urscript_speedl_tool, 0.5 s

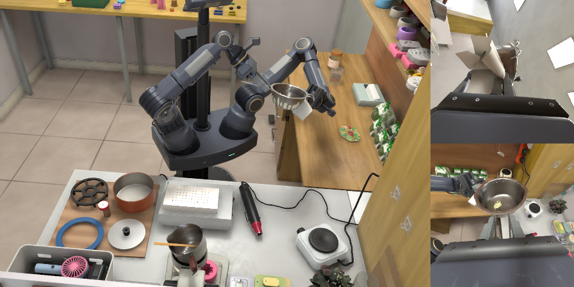R 205 732 1190, 72 65 -23, -13 -20 -97, 33. L 338 786 1217, -67 -50 -55, 41 -86 28, 2. Base. Camera 1165, 2 65 76, 100 -3 0

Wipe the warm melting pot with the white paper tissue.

speedl(in_tool([-0.004, 0.009, -0.018, 0.25, -0.02, -0.05]), a=5) # right
rq_move(208) # right
speedl(in_tool([-0.005, 0.005, 0.005, 0.08, -0.26, 0.05]), a=5) # left
rq_move(243) # left
set_base([0.000, 0.000, 0.000])
